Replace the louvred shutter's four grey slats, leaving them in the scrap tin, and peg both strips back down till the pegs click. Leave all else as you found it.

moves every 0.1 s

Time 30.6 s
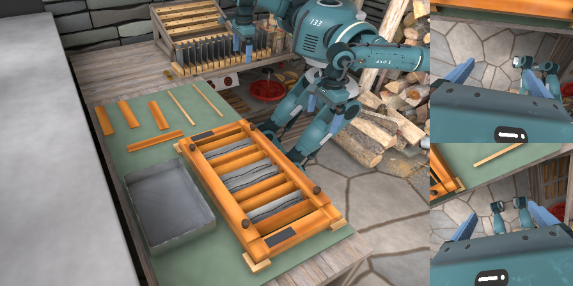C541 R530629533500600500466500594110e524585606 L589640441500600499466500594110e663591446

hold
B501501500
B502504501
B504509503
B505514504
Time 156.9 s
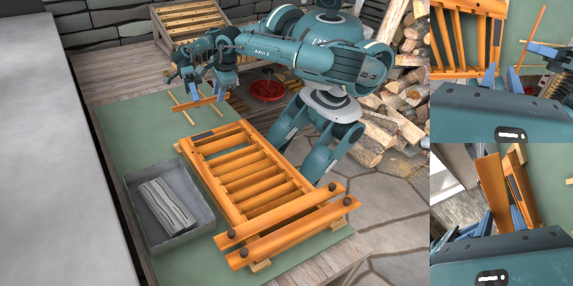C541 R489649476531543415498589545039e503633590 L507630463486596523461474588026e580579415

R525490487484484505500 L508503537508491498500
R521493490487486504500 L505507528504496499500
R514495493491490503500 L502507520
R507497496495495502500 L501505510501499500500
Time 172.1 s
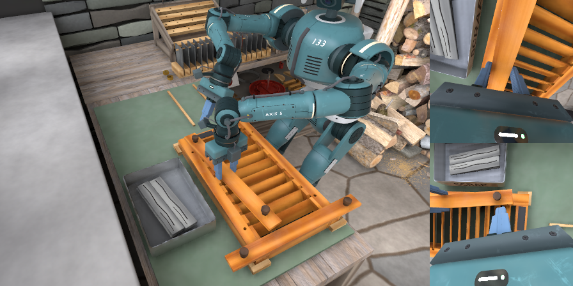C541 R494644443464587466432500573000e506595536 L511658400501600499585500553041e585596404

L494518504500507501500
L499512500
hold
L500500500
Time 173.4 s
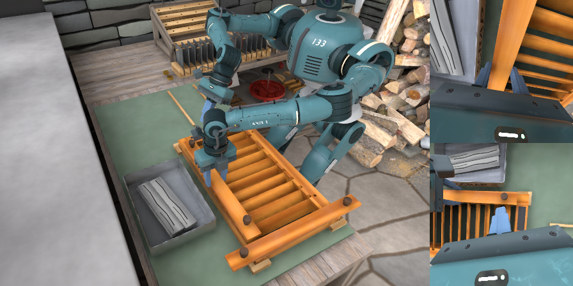C541 R494644443464587466432500573000e506595536 L504667399500600499588501547041e578602408

L500510499
L500506500
hold
hold
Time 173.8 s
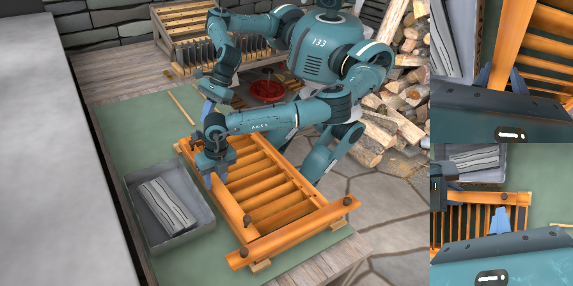C541 R494644443464587466432500573000e506595536 L504669399500600498588501547041e578604407

L500501500500500500515
hold
hold
hold
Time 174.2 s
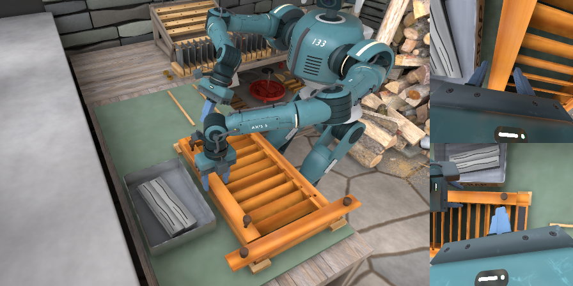C541 R494644443464587466432500573000e506595536 L504670399500600498588501547056e578604407

L500499500
R496503498 L500492500
R493506496 L500482500
R491509495 L500471500e501485501
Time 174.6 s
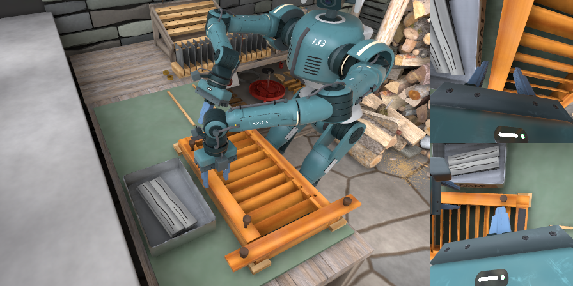C541 R492646442464587466432500573000e506596536 L504665399500600498588501547056e578602407

R490510494 L501465498501498500460e502481502
R489510494 L504469491501489501460
R489509494 L509479482501479502460
R490509494 L513489475501470504460
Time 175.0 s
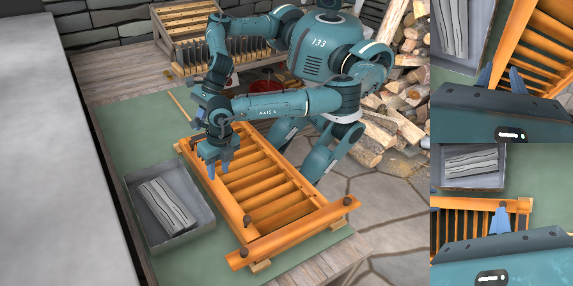C541 R487650440464587466432500573000e506599533 L507653394498600500577502564033e581596406

R492508495 L514495471501465504463
R495505498 L515497469501463504500e520497488
L515497469501463504500e520495490
L515496469501463505500
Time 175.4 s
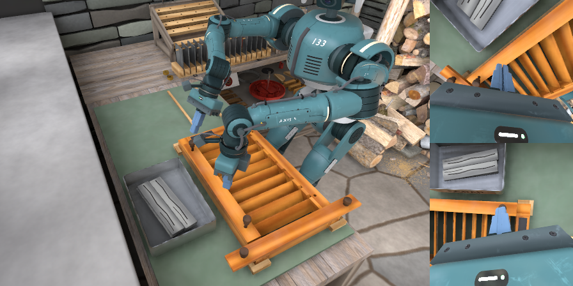C541 R486652439464587466432500573000e507600532 L513652382491600498534504594000e589595401

R500500500499500500500 L515496469501462505500
L516497469501463504500
L516497469501463504500
L514497471501466504500e512498495
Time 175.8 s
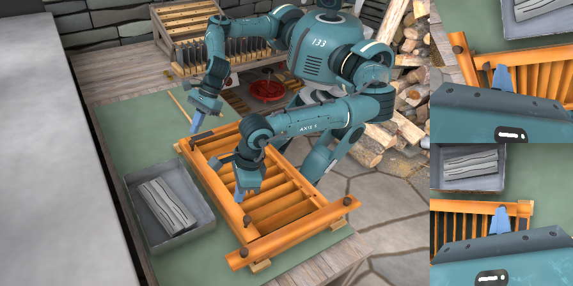C541 R486652439464587466432500573000e506601533 L520650369487599494480503598000e597595398

L512497474501470504500e510496497
L509497481501478503500
L506499488500485502500
L503500494
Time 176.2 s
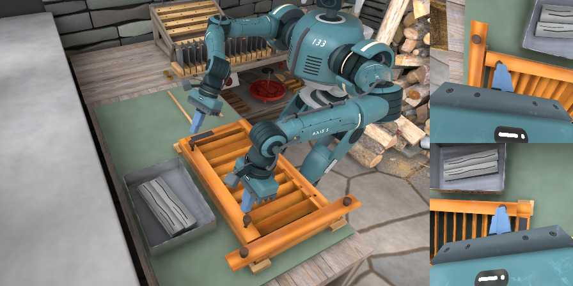C541 R486652439464587466432500573000e506601533 L523650362485598491453501588000e600594396

L501500498500498500500
hold
hold
R497506496 L500508500
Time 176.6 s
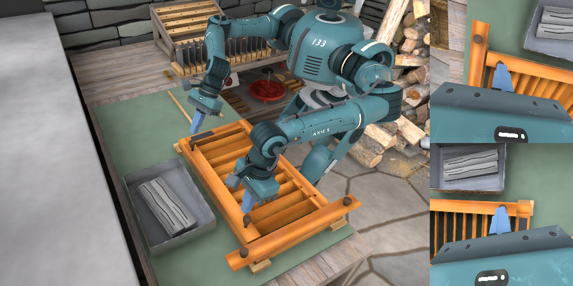C541 R486652439464587466432500573000e506601533 L523650361485598491452501588000e600594396

R493512493 L499515500
R492516493500501501500 L499518499
R494515495 L499515499
R497512497 L500512500499501500500
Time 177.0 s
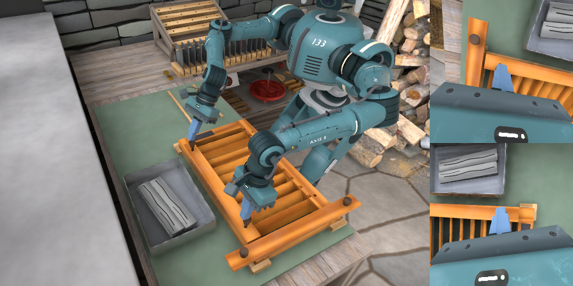C541 R483658436462586466433500574000e508604530 L523657361485598491452501588000e600597396

R499511500 L499511500
R500511501 L498511500500500500500
R500512501 L498511500
R500515500 L499516500
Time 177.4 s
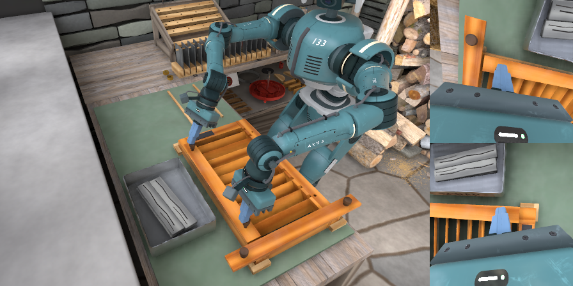C541 R483661436462586465432500574000e508606530 L522660361484598490453501588000e599599396

R500516499 L500517499
R500520500 L501520500
R499521500 L501524499
R500517500
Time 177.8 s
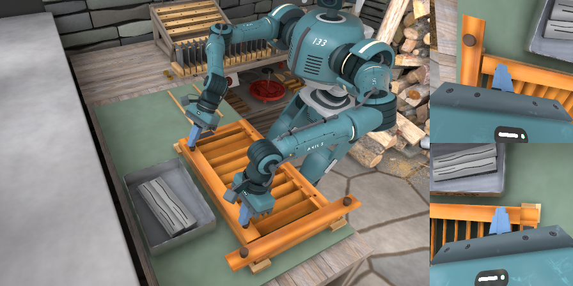C541 R483664436461585464432500574000e507608529 L522662361483598490453501588000e599600396

L501517500
R500517500503500498500
hold
hold
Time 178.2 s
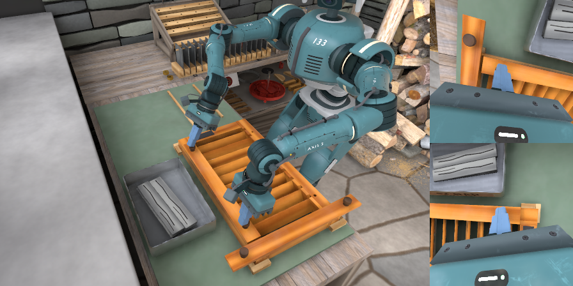C541 R483664436461585464432500574000e508608529 L522662361483598489453501588000e599601396

R500511500 L501511500
R500506500 L501506500
R500500500 L502500500e502494501
R500495500501500499536 L502495500501500499536
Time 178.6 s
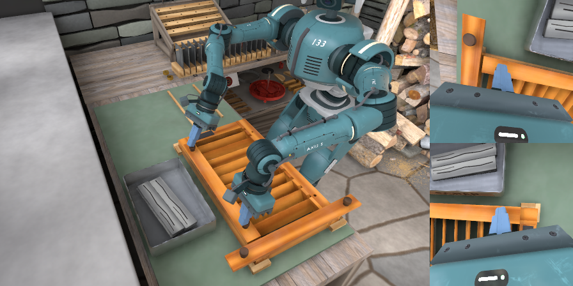C541 R483664436462586466432499574000e508607529 L522662361485598490453501588000e599600396

R500494500 L501494500
hold
hold
R500500500
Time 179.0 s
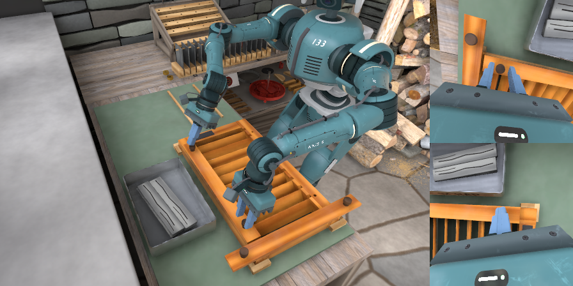C541 R483662436462586466432500574000e508606529 L522661361485598491453501588035e599598396

hold
hold
hold
hold
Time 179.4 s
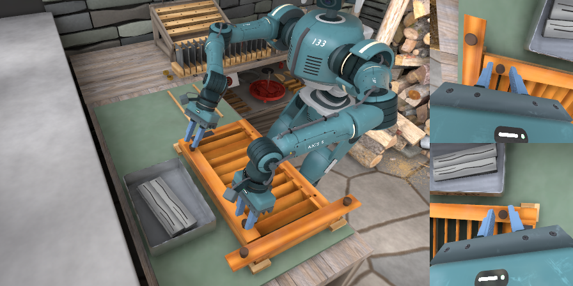C541 R483662436462586466432500574034e508606529 L522661361485598491453501588036e599598396

hold
R500501500 L500501500
R501506501 L502505501
R501511502 L504509502
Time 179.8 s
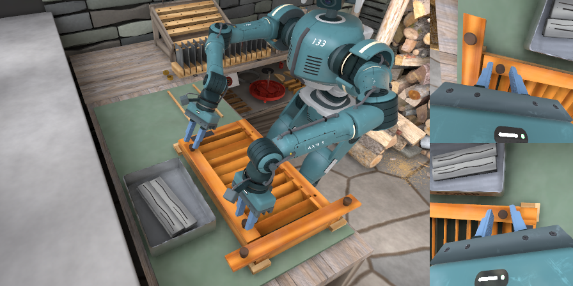C541 R483663437462586466432500574036e508607529 L523662361485598491453501588036e599599396

R502513502 L505512502
R502512502 L504511502
R501508501 L502507501
hold
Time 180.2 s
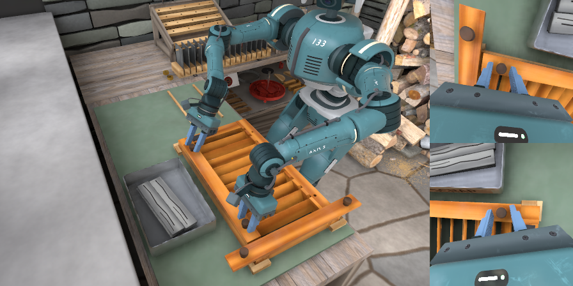C541 R484667437462586466432500574036e507609530 L524666362485598491453501588036e601600395

hold
R500500500500500500464 L500500500500500500464
hold
hold
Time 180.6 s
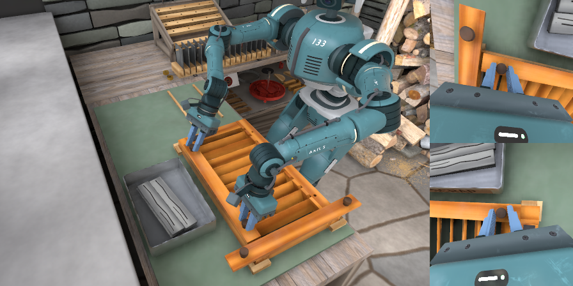C541 R484667437462586466432500574022e507609530 L524665362485598491453501588022e601600395

hold
R500500500
hold
hold
R500499500 L500499500
R500498500 L500498500
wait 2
R500500500 L500501500
R500503500500500500516 L500503500500500500516
